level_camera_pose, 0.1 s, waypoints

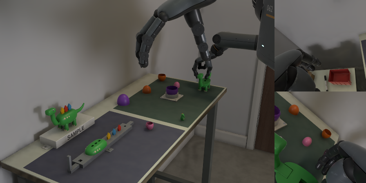R 326 574 1608, 1 100 -1, -88 1 47, 26, tips 16 26 123, 26 69 124, 6 69 125, -13 40 67. L 69 177 609, 0 100 0, 100 0 8, 96, tips 17 13 122, 29 -106 123, 6 -107 125, -18 -107 121. Base. Camera 631, 0 38 93, 100 0 0
R581644652501600499412501547026t500500500i500500500m500500500r500500500 L517544402500600500600500508096t500500500i500500500m500500500r500500500 B500500500

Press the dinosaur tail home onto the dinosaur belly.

R582641652501600500412501547027t501499501i500501501r500500499 L517544403500600500600500508096
